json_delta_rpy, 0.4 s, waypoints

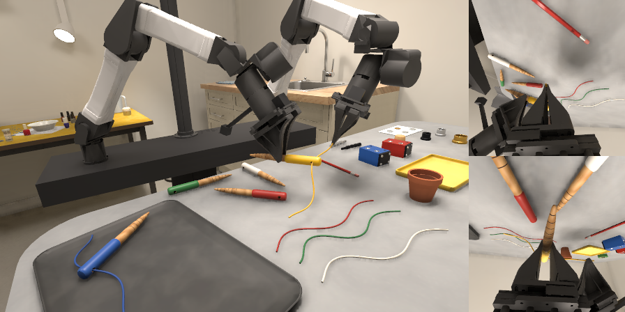R 414 99 93, 49 32 -81, -47 88 7, 15. L 431 252 107, -3 -53 -85, 79 51 -35, 0. Camera 899 -231 312, -86 38 -34, 43 90 -6

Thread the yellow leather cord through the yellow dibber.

{"right": {"position": {"x": 2.8, "y": -4.9, "z": 1.9}, "grip": 0.13}, "left": {"position": {"x": -2.0, "y": 4.8, "z": 2.3}, "rotation": {"roll": 0.1, "pitch": 0.0, "yaw": -0.1}}}
